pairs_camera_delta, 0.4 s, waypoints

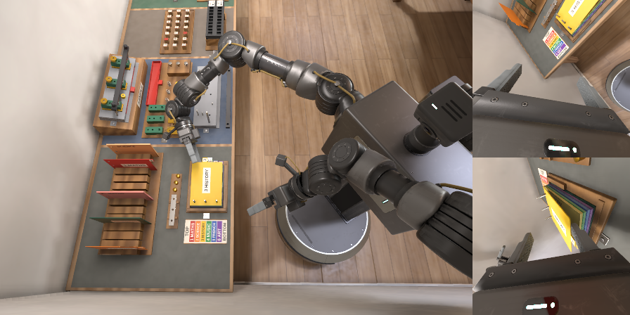R -153 10 1056, 35 94 -5, 4 4 100, 75. L 84 135 784, -58 45 68, 70 -16 70, 110. Base. Camera 1063, -3 -38 -92

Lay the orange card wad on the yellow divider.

R: position x=-14 y=-53 z=-14 rotation rx=+3.2 ry=-5.2 rz=+7.8 grip=-40 | L: position x=+0 y=+0 z=+0 | base forward=+0 left=+0 turn_left=+0.0
